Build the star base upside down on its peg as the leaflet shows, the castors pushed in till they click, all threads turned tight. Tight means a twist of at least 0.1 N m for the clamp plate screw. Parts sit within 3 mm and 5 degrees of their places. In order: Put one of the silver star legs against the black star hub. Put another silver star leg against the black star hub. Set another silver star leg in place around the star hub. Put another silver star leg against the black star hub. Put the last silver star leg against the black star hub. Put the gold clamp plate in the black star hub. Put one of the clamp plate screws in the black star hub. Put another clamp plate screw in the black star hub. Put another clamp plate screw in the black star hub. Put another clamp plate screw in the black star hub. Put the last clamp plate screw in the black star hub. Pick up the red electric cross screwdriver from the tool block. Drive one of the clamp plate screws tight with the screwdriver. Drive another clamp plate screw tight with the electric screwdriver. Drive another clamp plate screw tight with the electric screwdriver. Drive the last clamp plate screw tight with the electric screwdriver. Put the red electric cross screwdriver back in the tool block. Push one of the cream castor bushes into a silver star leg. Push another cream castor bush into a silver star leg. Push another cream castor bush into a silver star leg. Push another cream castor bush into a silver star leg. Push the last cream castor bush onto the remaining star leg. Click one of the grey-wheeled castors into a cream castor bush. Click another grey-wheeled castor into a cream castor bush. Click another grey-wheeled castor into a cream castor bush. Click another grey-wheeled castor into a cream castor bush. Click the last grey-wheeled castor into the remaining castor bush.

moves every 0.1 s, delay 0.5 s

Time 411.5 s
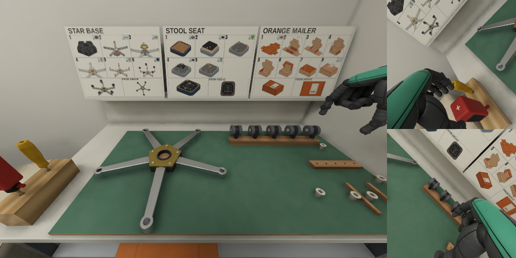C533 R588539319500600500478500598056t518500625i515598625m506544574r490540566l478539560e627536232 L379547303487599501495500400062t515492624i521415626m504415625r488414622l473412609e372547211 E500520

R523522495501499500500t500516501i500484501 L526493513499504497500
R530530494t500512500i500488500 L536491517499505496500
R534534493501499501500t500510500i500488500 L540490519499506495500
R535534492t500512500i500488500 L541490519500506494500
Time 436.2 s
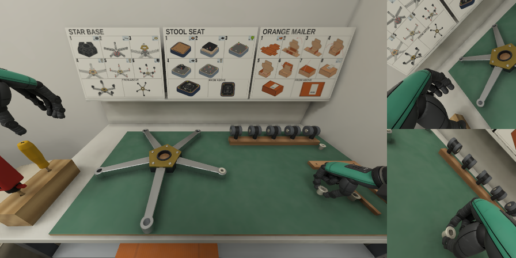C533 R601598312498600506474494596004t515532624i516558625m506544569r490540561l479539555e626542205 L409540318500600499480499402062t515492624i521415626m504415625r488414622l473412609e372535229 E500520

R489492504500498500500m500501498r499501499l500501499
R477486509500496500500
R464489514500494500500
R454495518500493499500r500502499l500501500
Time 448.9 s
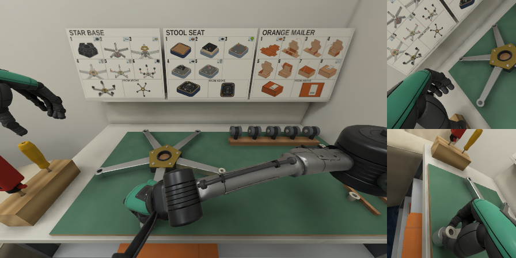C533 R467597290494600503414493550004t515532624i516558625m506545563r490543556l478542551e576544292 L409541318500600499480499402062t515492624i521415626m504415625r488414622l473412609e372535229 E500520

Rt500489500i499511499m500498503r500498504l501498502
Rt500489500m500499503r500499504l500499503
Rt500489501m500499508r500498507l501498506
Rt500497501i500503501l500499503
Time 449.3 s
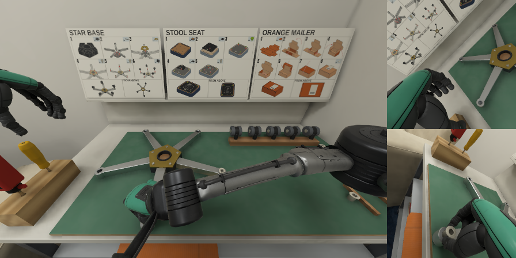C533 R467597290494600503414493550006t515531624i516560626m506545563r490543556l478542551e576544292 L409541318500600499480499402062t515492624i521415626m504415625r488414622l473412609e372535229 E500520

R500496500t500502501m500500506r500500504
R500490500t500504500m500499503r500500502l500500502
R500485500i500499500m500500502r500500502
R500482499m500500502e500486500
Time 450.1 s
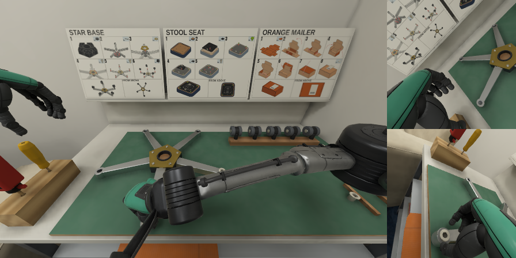C533 R468595289494600503414493550021t515522625i515572626m506543572r490541564l478540557e576543292 L409541318500600499480499402062t515492624i521415626m504415625r488414622l473412609e372535229 E500520

hold
R515500507500504500500l500499500
R530501514500508500500r500499500
R541501519500511500500
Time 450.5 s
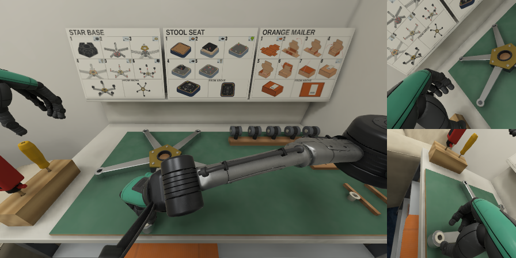C533 R468590289494600503414494550020t515522624i515572626m507543574r490541566l478540559e576539292 L409541318500600499480499402062t515492624i521415626m504415625r488414622l473412609e372535229 E500520

R546501522500513499500e540498480
R548501524500514499500e539497477
R548501523500514499500e538499474
R548502523500513499500e536501472
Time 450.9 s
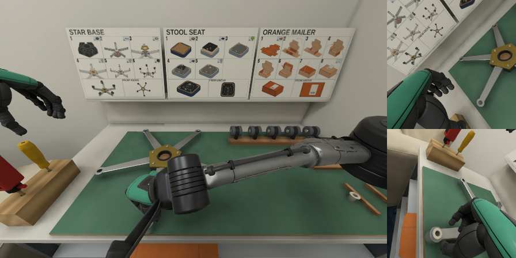C533 R472590292494600503416493553020t515522624i515572626m507543574r490541566l479539559e579539291 L409541318500600499480499402062t515492624i521415626m504415625r488414622l473412609e372535229 E500520

R548500523500513500500e532500470
R548501523500514500500
R547501523500514499500
R547501523500513499500
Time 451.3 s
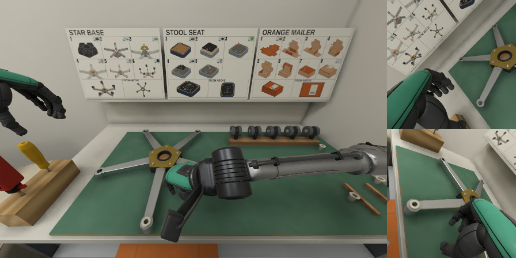C533 R491590301495600504427493569020t515522624i515572626m507543574r490540566l479539559e596539282 L409541318500600499480499402062t515492624i521415626m504415625r488414622l473412609e372535229 E500520

R548501523500513499500
R548501523500514500500
R548501523500514500500
R548501522500514499500e510497479
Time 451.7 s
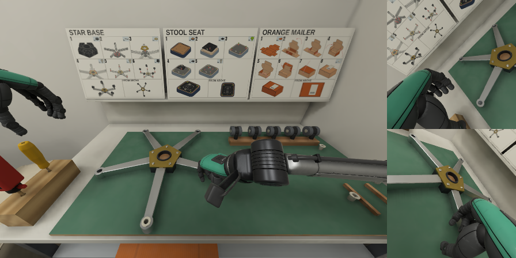C533 R512591312495600505443493582020t515522624i515572626m507543574r490540566l479539559e610540269 L409541318500600499480499402062t515492624i521415626m504415625r488414622l473412609e372535229 E500520

R548501521500514499500
R548501521500514500500
R549502521500513500500
R549501521500513499500
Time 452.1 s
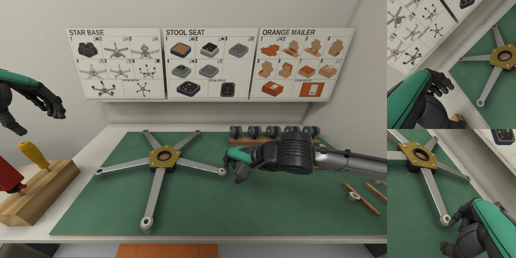C533 R533591322497600506461493592020t515522624i515572626m507543574r490540566l479539559e619541257 L409541318500600499480499402062t515492624i521415626m504415625r488414622l473412609e372535229 E500520

R548501521500514499500
R548501520500515499500
R549500520500514500500
R549500520500514500500
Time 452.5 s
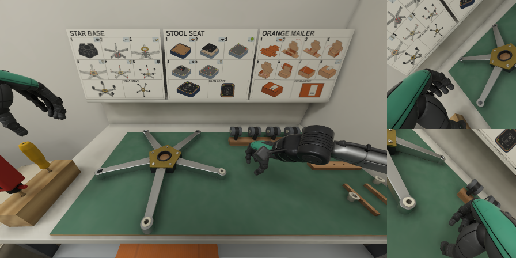C533 R554593332498600506480494598020t515522624i515572626m507543574r490540566l479539559e623541248 L409541318500600499480499402062t515492624i521415626m504415625r488414622l473412609e372535229 E500520

R549501519500514499500
R549501519501514499500
R550501519501515499500e499498504
R550501519500515500500e498497507
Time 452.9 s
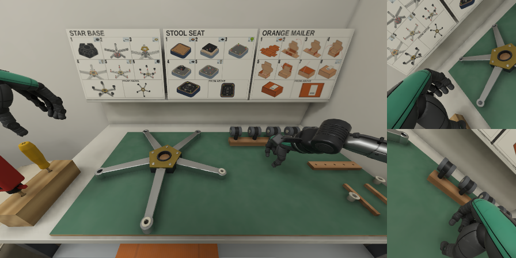C533 R575593341500600505501495600020t515522624i515572626m507543574r490540566l479539559e625542244 L409541318500600499480499402062t515492624i521415626m504415625r488414622l473412609e372535229 E500520

R549500519500514500500e497498509
R549501518500514499500
R550501518500515499500
R549501518501515499500
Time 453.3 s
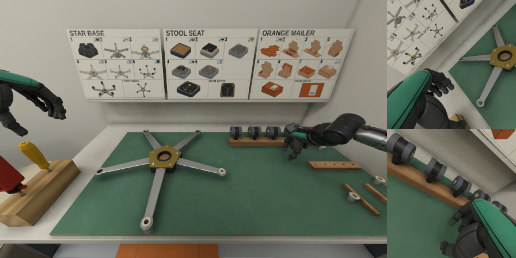C533 R597593350501600506522494597020t515522624i515572626m507543574r490540566l479539559e625542244 L409541318500600499480499402062t515492624i521415626m504415625r488414622l473412609e372535229 E500520

R549501518501515499500
R549501519500514499500
R548501519500514499500
R542501516500513499500
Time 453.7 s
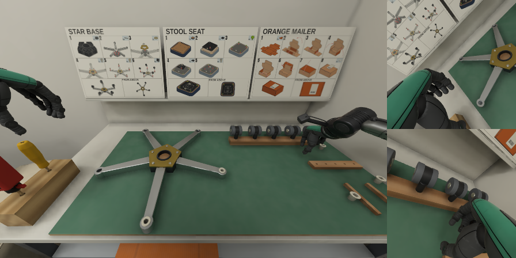C533 R618593358501600505543495590020t515522624i515572626m507543574r490540566l479539559e623541248 L409540318500600499480499402062t515492624i521415626m504415625r488414622l473412609e372535229 E500520

R533500513501510499500
R518500507501505499500
hold
R500499501
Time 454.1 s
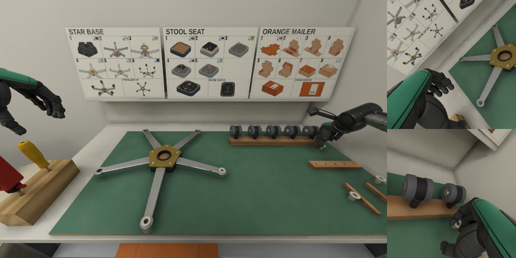C533 R640594366502600504561496579020t515522624i515571626m507543574r490540566l479539559e619542257 L409540318500600499480499402062t515492624i521415626m504415625r488414622l473412609e372535229 E500520

Re499496501
hold
hold
R500508500
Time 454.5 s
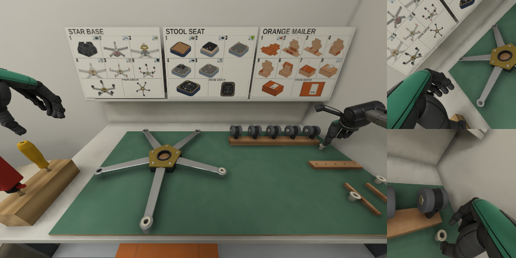C533 R652594370503600504570495571020t515522624i515571626m507543574r490540566l479539559e612543268 L409540318500600499480499402062t515492624i521415626m504415625r488414622l473412609e372535229 E500520

R500515500
R500517500
R500514500
R499508500
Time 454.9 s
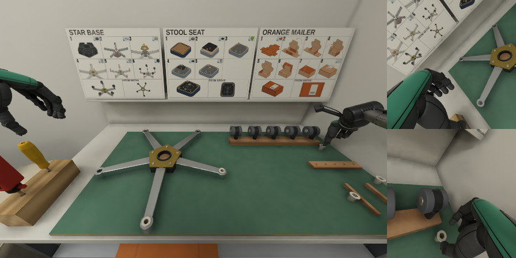C533 R652594371503600504570495571020t515522624i515571626m507543574r490540566l479539559e611542268 L409541318500600499480499402062t515492624i521415626m504415625r488414622l473412609e372535229 E500520

R499503500
hold
hold
Rt500505500i500494500
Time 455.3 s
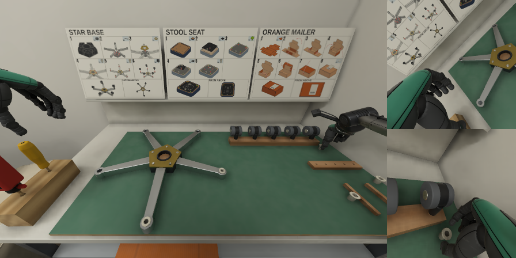C533 R652600371503600504570495571020t515522624i515571626m507543574r490540566l479539559e611544269 L409541318500600499480499402062t515492624i521415626m504415625r488414622l473412609e372535229 E500520

hold
Rt500505500i500494500
Rt500505500i500494500
Rt500504500i500494500
Rt500504500i501493500
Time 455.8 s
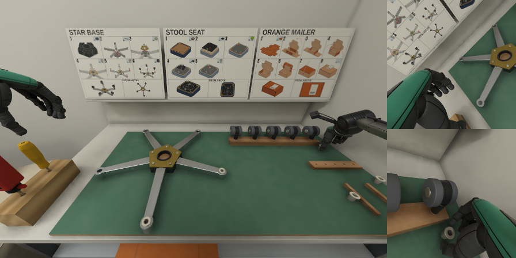C533 R652602371504600504570495571020t515523624i515571626m507543574r490540566l479539559e611545269 L409541318500600499480499402062t515492624i521415626m504415625r488414622l473412609e372535229 E500520

Rt500505500i501493500
Rt501503499i501495499
Rt501508498i501492497m500500498r500501498l500501499
Rt501512496i502488495m500500497r500500497l501500497
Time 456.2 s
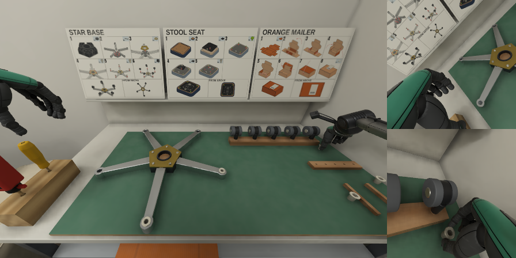C533 R652602371504600504570495571009t515529624i515564626m507543574r490540566l479539559e611545269 L409541318500600499480499402062t515492624i521415626m504415625r488414622l473412609e372535229 E500520

R500496500i502490496l501501497
R500490500t501513496i502490496m500500497r500500497
R500484500i501490497m500500497r500500497l501501498
R500481499i501489497m500500497r500500497l500500498
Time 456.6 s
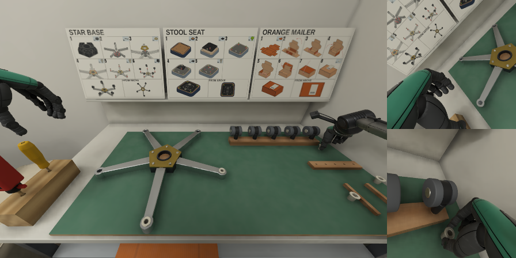C533 R652602371504600504570495571007t515530625i516560626m507543574r490540566l479539559e611545269 L409541318500600499480499402062t515492624i521415626m504415625r488414622l473412609e372535229 E500520

R500483499
Rt501511497m500500497r500500497l500500498
R500498500
hold
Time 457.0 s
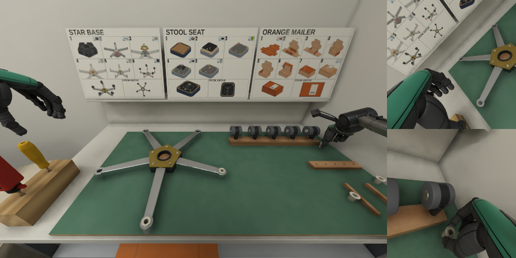C533 R652599371504600504570494571004t515532624i517559625m507543570r490540563l479540556e611545269 L409541318500600499480499402062t515492624i521415626m504415625r488414622l473412609e372535229 E500520

Rm500500497r500501498l500501498
R500492500
R500478500
R500465500m500501498r499501499l500501499
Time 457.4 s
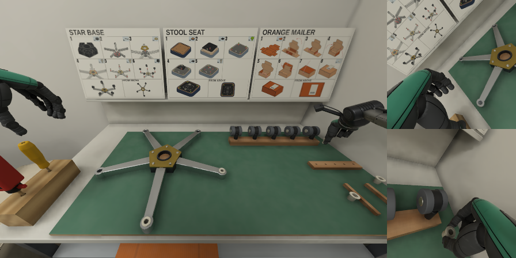C533 R652594371504600504570494571004t515532624i516559626m507544567r490540559l479540553e612542268 L409541318500600499480499402062t515492624i521415626m504415625r488414622l473412609e372535229 E500520

R500456500
R500452500
R500451500r500502499e493479505
R499456500
R500462499
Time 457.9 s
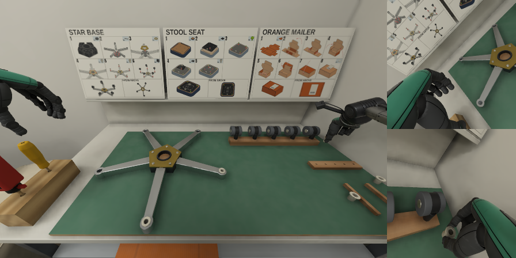C533 R652590371503600504570494571004t515532624i516559626m507544564r490541557l478541552e611541268 L409541318500600499480499402062t515492624i521415626m504415625r488414622l473412609e372535229 E500520

R500475500
R500489500
hold
hold
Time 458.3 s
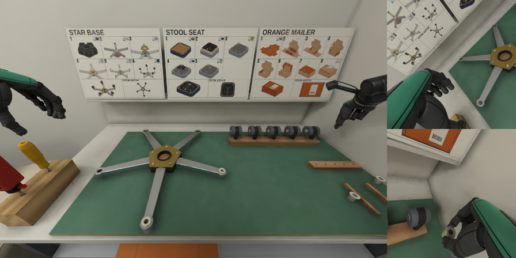C533 R652570371504600504570494571004t515532624i516559626m507545563r490542556l478542551e610534269 L409541318500600499480499402062t515492624i521415626m504415625r488414622l473412609e372535229 E500520

hold
hold
B500500501
B498502510
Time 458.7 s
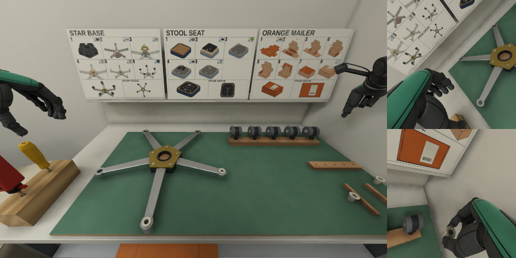C533 R652559371504600504570494571004t515532624i516559626m507545563r490543556l478542551e607530272 L409541318500600499480499402062t515492624i521415626m504415625r488414622l473412609e372535229 E500520

B496505526
B493508542
B491511554
B489512562
B489512563
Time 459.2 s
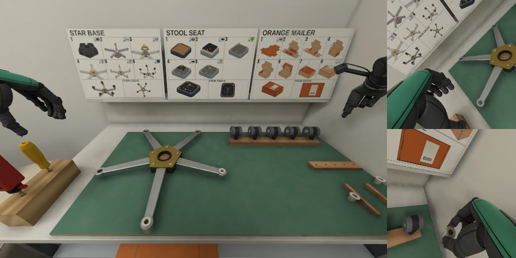C533 R652559371504600504570494571004t515532624i516559626m507545563r490543556l478542551e607530271 L409541318500600499480499402062t515492624i521415626m504415625r488414622l473412609e372535230 E500520

B490511558
R502500499500501500500 B492509547
B494505532
L502499500500500500500 B497502514
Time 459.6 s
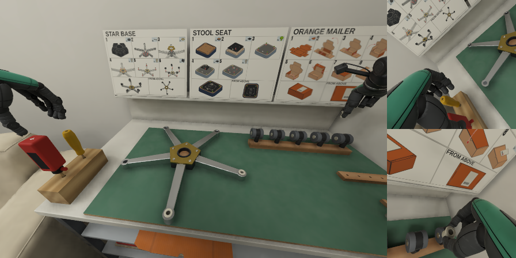C533 R652559371503600504570495571004t515532624i516559626m507545563r490543556l478542551e610530269 L409541318500600499480499402062t515492624i521415626m504415625r488414622l473412609e373535233 E500520

hold
hold
L500500501
hold
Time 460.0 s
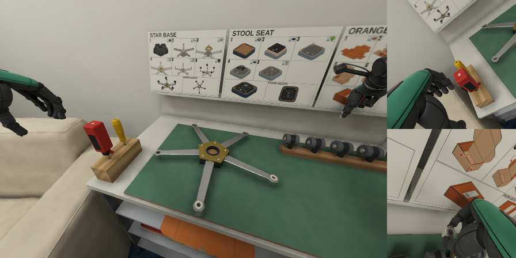C533 R652559371504600504571494571004t515532624i516559626m507545563r490543556l478542551e609530271 L409541318500600499480499402062t515492624i521415626m504415625r488415622l473412609e373535231 E500520

hold
hold
hold
hold
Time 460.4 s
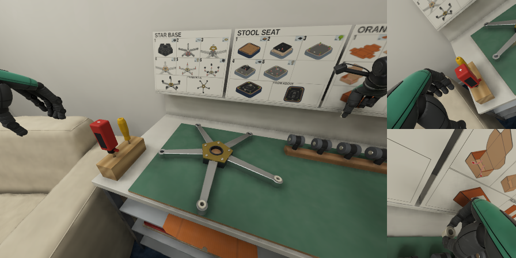C533 R652559371504600504571494571004t515532624i516559626m507545563r490543556l478542551e607530271 L409541318500600499480499402062t515492624i521415626m504415625r488414622l473412609e371535229 E500520

Rt502511497
R497500500
R485504503502497499500
R470509507503495498500
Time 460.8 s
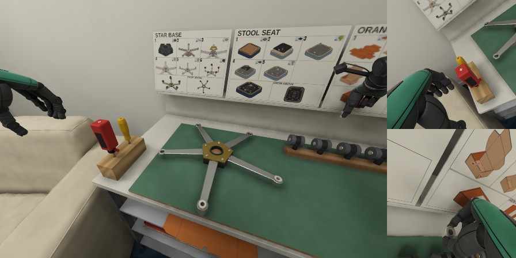C533 R652559371504600504571494571004t515532624i516559626m507545563r490543556l478542551e607530272 L409541318500600499480499402062t515492624i521415626m504415625r488414622l473412609e372535229 E500520

R459513509504493497500
R453514510504492497500
R450515511504492498500
R450515511505492498500e503504497
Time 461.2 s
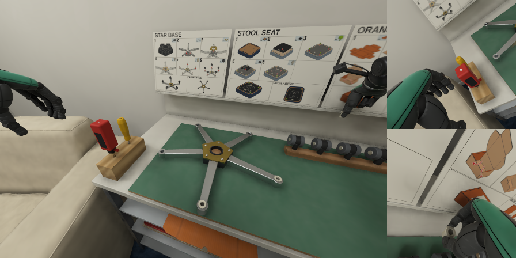C533 R650559371504600505570494571004t516532624i516559626m507545563r490543556l478542551e607530271 L409541318500600499480499402062t515492624i521415626m504415625r488414622l473412609e372535229 E500520

R450516511505491498500e501503499
R451515511505491498500
R450515511505491497500
R451516510505492497500
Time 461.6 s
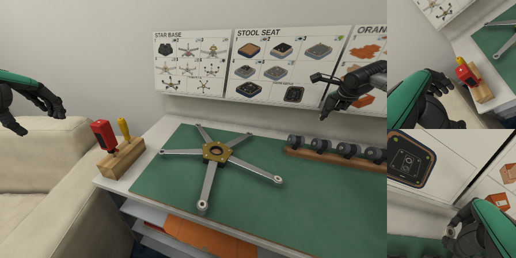C533 R632565375508599511562487577004t516532624i516559626m507545563r490543556l478542551e613533266 L409541318500600499480499402062t515492624i521415626m504415625r488414622l473412609e372535229 E500520

R450516511504492498500
R451515511504491498500e489504514
R452516511504491497500e488503513
R454516511504492498500e486504515
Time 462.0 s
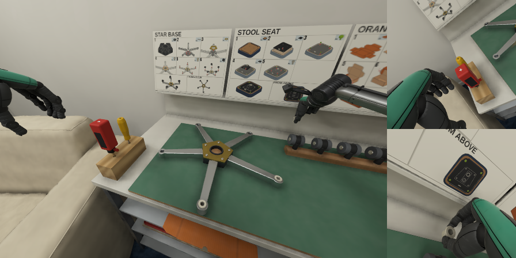C533 R611572380510598519551478583004t516532624i516559626m507545563r490543556l478542551e613535266 L409541318500600499480499402062t515492624i521415626m504415625r488414622l473412609e372535229 E500520

R460518511500493500500
R468519511496494501500
R480519511491496503500
R490520510487498504500
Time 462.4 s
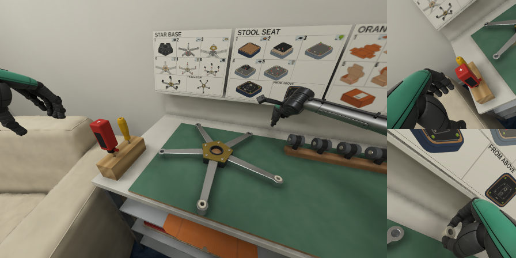C533 R589579385511596527539471587004t516532624i516559626m507545563r490543556l478542551e609538270 L409541318500600499480499402062t515492624i521415626m504415625r488414622l473412609e372535229 E500520

R497517508486499504500
R500513505488500504500
R501506502
hold
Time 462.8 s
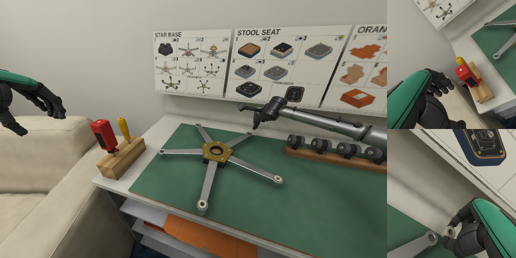C533 R573587390508596526530473592004t516532624i516559626m507545563r490543556l478542551e602540277 L409541318500600499480499402062t515492624i521415626m504415625r488414622l473412609e372535229 E500520

R501499500500500500500
hold
hold
R501502501500500498500
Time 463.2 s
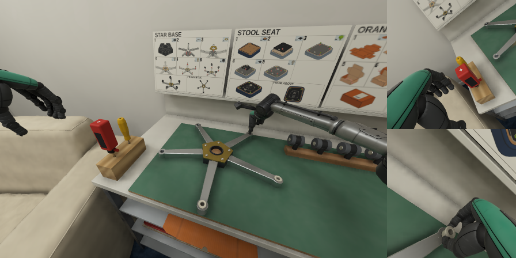C533 R572594392502600507530493595004t516532624i516559626m507545563r490543556l478542551e593542284 L409541318500600499480499402062t515492624i521415626m504415625r488414622l473412609e372535229 E500520

R503503501
R503503501500500498500
R502503501
R500504500
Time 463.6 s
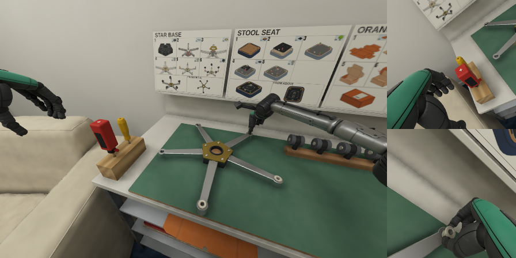C533 R572594392502600507530493595004t516532624i516559626m507545563r490543556l478542551e592542285 L409541318500600499480499402062t515492624i521415626m504415625r488414622l473412609e372535229 E500520

R500504500
hold
hold
hold
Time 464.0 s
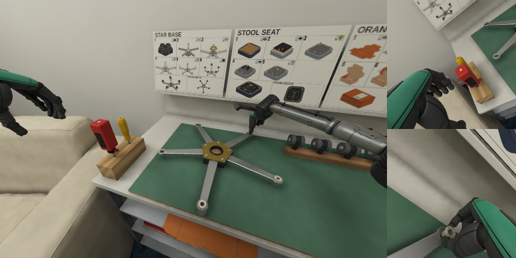C533 R573595393505600507530492595004t516532624i516559626m507545563r490543556l478542551e591543285 L409541318500600499480499402062t515492624i521415626m504415625r488414622l473412609e372535229 E500520

hold
R500501499
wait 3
Rt500505499i501494498
Rt500499500i500499500
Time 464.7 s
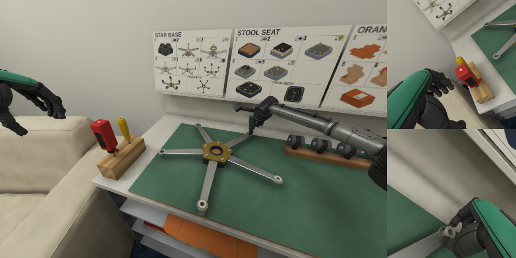C533 R573596393505600507530492595004t516532624i516559626m507545563r490543556l478542551e591543285 L409541318500600499480499402062t515492624i521415626m504415625r488414622l473412609e372535229 E500520

Ri500501500
Rt500498500i500501500
Rt500498500i500502499
Rt500496500
Rt500489500i499510499m500499504r500498503l500499503
Rt499486501i499511500r500497504
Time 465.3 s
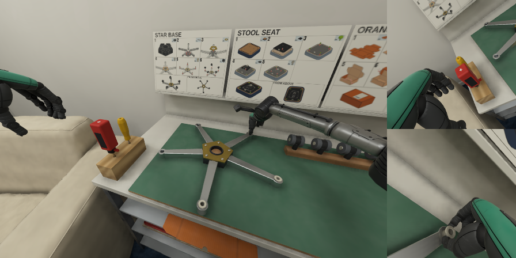C533 R573596393505600507530492595005t516532624i516560626m507545563r490543556l478542551e591543285 L409541318500600499480499402062t515492624i521415626m504415625r488414622l473412609e372535229 E500520

Rt500485501i500508500m500499508r500498506l501498506
R500501500t499488501m499499507r500499503l500499504
R500496501t500500501m499500506r500500502l500500503
R500490500t500505500m500500504r500500502l500500502
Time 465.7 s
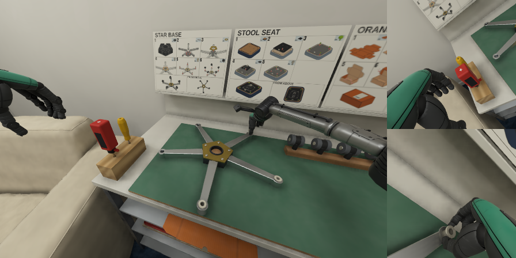C533 R573596393505600507530492595007t516531623i516562625m507545563r490543556l478542551e591543285 L409541318500600499480499402062t515492624i521415626m504415625r488414622l473412609e372535229 E500520

R499484500t500507500
R500481500r500500502
R500484500r500500502l501500501
Rr500500502
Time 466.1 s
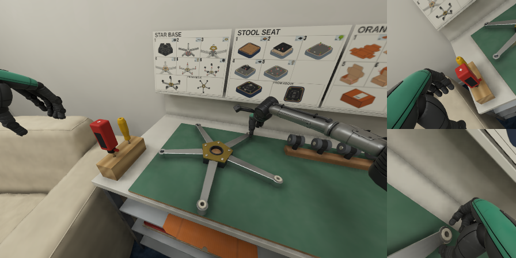C533 R573597393505600507530492595027t515515624i515572625m506543571r490540562l478540557e591543285 L409541318500600499480499402062t515492624i521415626m504415625r488414622l473412609e372535229 E500520

R500498500r500500502
Rl500499501
hold
hold
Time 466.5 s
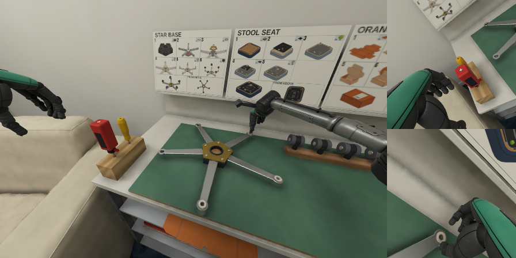C533 R573590393505600507530492595021t515522625i515572625m507543574r490540564l478540558e591541285 L409541318500600499480499402062t515492624i521415626m504415625r488414622l473412609e372535229 E500520

R506487494500502500500t500502500i500498500e507491495
R514476487500504500500t500504499e516486489
R526478476501507500500t500508498i500494499m500500498r500500498l500501498e527489482
R535490467500510501500t500501500i499500500m499500500r500500501l501500500e534496474
R541496463500512501500t500503500i500497500r500500499l501500500e535497469
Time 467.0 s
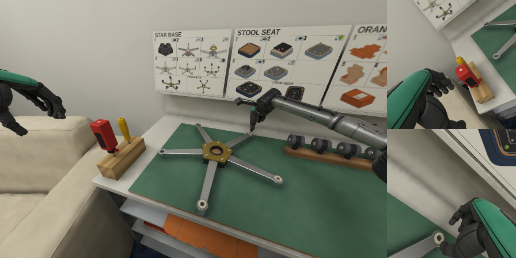C533 R573589393505600507530492595020t515522625i515572625m507543574r490540566l479539560e591541285 L409541318500600499480499402062t515492624i521415626m504415625r488414622l473412609e372535229 E500520

R542499462499512501500t500497501i500501501r500500501l500500501
R541500462499512500500
R541500462499512500500m500501501
R541500463499512500500
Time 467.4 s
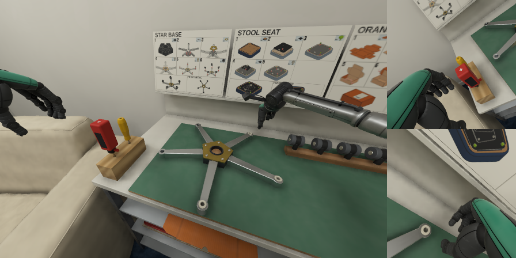C533 R581582386506600507537491592013t515527623i515568625m507543573r490540565l478539559e598537281 L409541318500600499480499402062t515492624i521415626m504415625r488414622l473412609e372535229 E500520

R541500463500512501500t500499500
R541500462500512501500
R541499462499512500500
R541500462499511500500
